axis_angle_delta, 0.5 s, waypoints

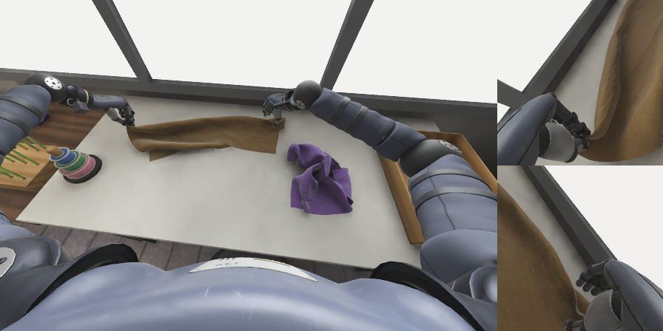R 629 -54 73, 9 7 -99, 87 48 11, 53, tips 15 13 125, 21 81 125, 4 80 126, -12 81 122, -28 83 109. L 575 496 72, 0 0 -100, -83 56 0, 0, tips 14 -38 125, 22 -50 126, 5 -49 126, -12 -47 122, -27 -49 110. Base. Head 3 58. Camera 119 4 535, 53 3 -85, 6 -100 0

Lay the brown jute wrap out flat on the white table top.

right position: -8.5 3.1 -0.5; rotation: -0.07 0.19 -0.98 33.6; gripper: 5.3; thumb: 0.0 0.0 0.0; index: 0.0 0.0 0.0; middle: 0.0 0.0 0.0; ring: 0.0 0.0 0.0; little: 0.0 -0.1 0.0
left position: 0.0 0.0 0.0; gripper: 0.0; thumb: 0.4 -3.1 -1.4; index: -0.3 1.7 -0.8; middle: 0.0 0.9 -0.5; ring: 0.0 0.0 0.0; little: 0.0 0.0 0.0
base: 0.0 0.0 0.0
